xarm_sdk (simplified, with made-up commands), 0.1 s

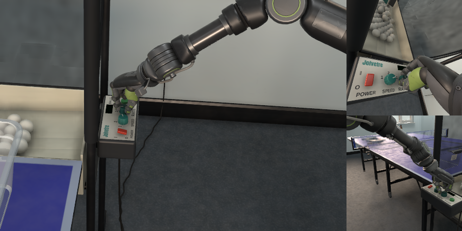R 650 -283 810, -1 -1 -100, 80 -60 0, 4, tips 14 36 112, 22 62 113, 6 50 63, -12 46 57, -25 44 52. Camera 613 936 1698, -6 -80 -59, -100 1 9
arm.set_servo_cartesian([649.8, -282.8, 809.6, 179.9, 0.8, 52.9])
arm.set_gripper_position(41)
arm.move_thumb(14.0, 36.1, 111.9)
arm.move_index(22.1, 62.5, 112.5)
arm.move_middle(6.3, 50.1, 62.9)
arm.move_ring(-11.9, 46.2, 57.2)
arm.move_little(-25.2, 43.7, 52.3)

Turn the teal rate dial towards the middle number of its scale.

arm.set_servo_cartesian([646.0, -290.6, 809.3, 179.7, -4.1, 34.2])
arm.set_gripper_position(0)
arm.move_thumb(18.5, 55.7, 104.1)
arm.move_index(22.1, 44.5, 106.6)
arm.move_middle(6.3, 50.1, 61.5)
arm.move_ring(-12.0, 46.2, 55.8)
arm.move_little(-25.2, 44.7, 51.7)
